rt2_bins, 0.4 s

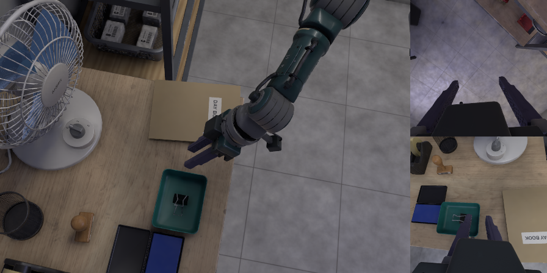R 414 -180 118, 46 -25 -85, -70 -69 -17, 27. L 306 298 278, 0 0 -100, 0 -100 0, 80. Camera 582 27 897, -25 -27 -93, -82 57 6

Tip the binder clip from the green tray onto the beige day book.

0 128 128 104 128 128 128 170 128 128 104 128 128 128 0
